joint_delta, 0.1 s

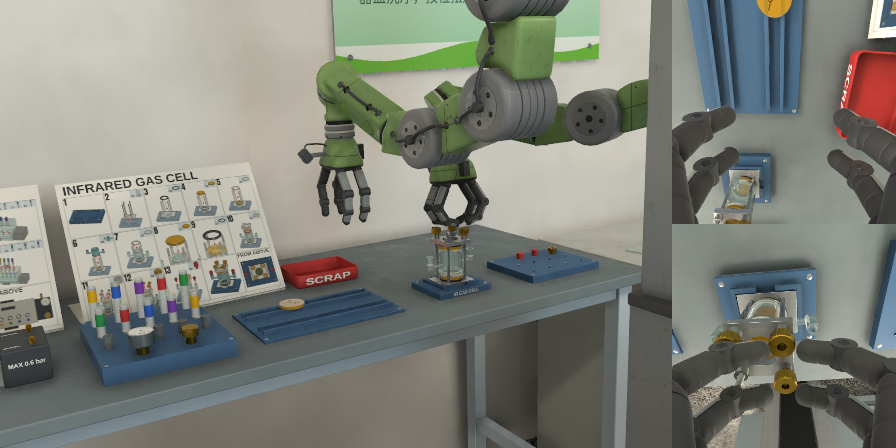R joints -25 3 59 39 131 139 -114, 484 9 130, -14 1 -99, -5 -100 0, 17, tips 18 -17 130, 18 16 131, -18 16 130, -18 -16 131. L joints 4 7 53 53 121 147 -64, 562 232 179, 0 0 -100, 100 -1 0, 74, tips 19 45 146, 18 -45 147, -18 -45 146, -18 45 146. Torso joints 834. Base. Camera -702 881 467, 87 -44 -21, -46 -89 -5

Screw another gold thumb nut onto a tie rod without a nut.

R489494555425478472225499t500500500i500500500m500500500r500500500 L500500500500500500500501t500500500i500500500m500500500r500501500 B500500500
